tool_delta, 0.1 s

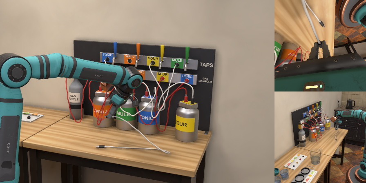R -115 542 1680, -44 88 16, -36 -1 -93, 14. Camera 1493, 1 24 97, 100 -3 0

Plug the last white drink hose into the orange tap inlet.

R469480482513503518487
